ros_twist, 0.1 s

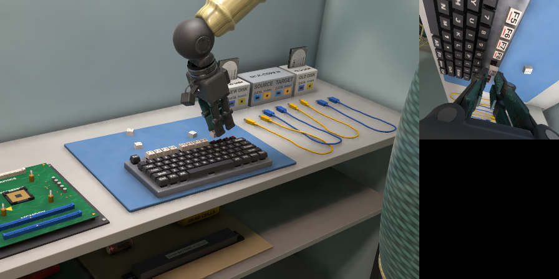R 651 -55 75, -8 -40 -91, 98 -19 0, 15. Base. Camera -138 889 616, 59 -68 -43, -73 -68 8

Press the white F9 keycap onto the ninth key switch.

twist: {linear: {x: 0.006, y: 0.002, z: -0.041}, angular: {x: 0.00, y: 0.00, z: 0.09}}
gripper: {position: 0.008}
cmd_vel: {linear: {x: 0.000, y: 0.000}, angular: {z: 0.00}}
